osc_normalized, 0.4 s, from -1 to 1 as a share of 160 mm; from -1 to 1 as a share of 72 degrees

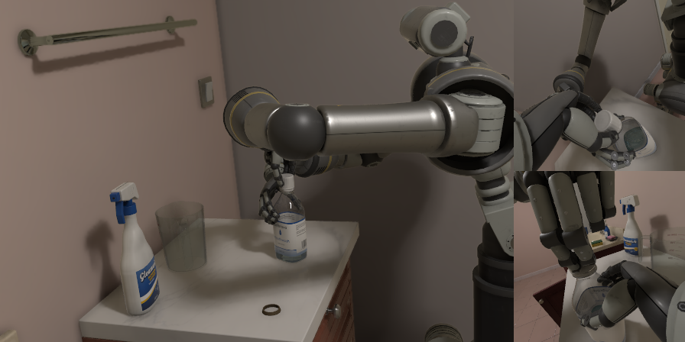R 522 13 118, -61 53 -59, 66 75 0, 58, tips 13 5 105, 17 76 106, 4 77 106, -10 77 101, -23 73 92. L 526 15 198, 0 -1 -100, 37 93 -1, 30, tips 22 -18 104, 19 -64 105, 3 -57 104, -8 -36 47, -18 -35 43. Camera 248 1291 578, 25 -93 -26, -97 -23 -10

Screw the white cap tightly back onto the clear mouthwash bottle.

[0.011, -0.010, 0.000, 0.000, 0.000, 0.000, -0.54, 0.004, -0.037, -0.001, -0.001, 0.030, 0.000, -0.001, 0.028, 0.000, -0.003, 0.029, -0.001, 0.001, 0.017, -0.003, 0.001, -0.003, 0.206, 0.002, -0.001, 0.111, -0.19, -0.046, 0.051, 0.001, 0.007, -0.055, 0.001, 0.012, -0.068, 0.003, 0.001, 0.008, 0.029, 0.004, 0.013, 0.028]
